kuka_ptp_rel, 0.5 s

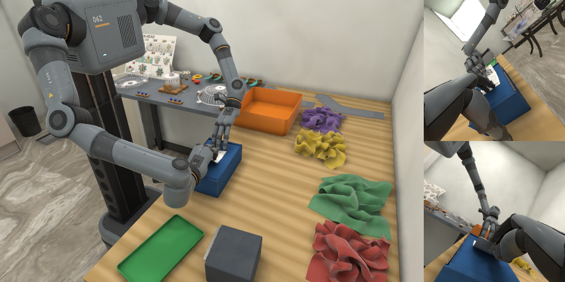R joints 29 29 -23 57 124 -84 -93, 518 -95 104, -14 74 -66, 5 67 74, 0, tips 17 42 123, 24 55 124, 6 57 123, -13 56 120. L joints 48 53 -87 81 -33 30 78, 501 62 72, 5 -24 -97, -9 97 -24, 96, tips 17 13 122, 29 -106 123, 6 -108 125, -18 -107 121. Torso joints 771. Base. Camera 894 -687 639, -42 72 -55, 88 48 -4

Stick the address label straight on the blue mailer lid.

R: PTP_REL {A1 -1.26, A2 1.96, A3 -1.38, A4 6.76, A5 -2.04, A6 3.86, A7 3.72}
R: GRIP(12.5)
R: SET_thumb({thumb_x -0.7, thumb_y -12.0, thumb_z 0.3})
R: SET_index({index_x 1.2, index_y 8.8, index_z 0.2})
R: SET_middle({middle_x 0.0, middle_y 8.8, middle_z 0.2})
R: SET_ring({ring_x -1.2, ring_y 7.5, ring_z -0.1})
L: GRIP(88.3)
